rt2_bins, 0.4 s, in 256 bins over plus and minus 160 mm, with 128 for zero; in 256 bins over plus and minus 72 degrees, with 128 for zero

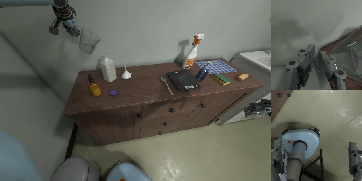R 509 -241 975, -4 0 -100, 0 -100 0, 104. L 441 691 1108, 34 58 -74, 32 -81 -49, 8. Camera 136 47 1283, 56 40 -73, 58 -82 0

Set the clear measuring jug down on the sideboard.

0 128 128 128 128 128 128 0 175 86 153 120 126 118 254
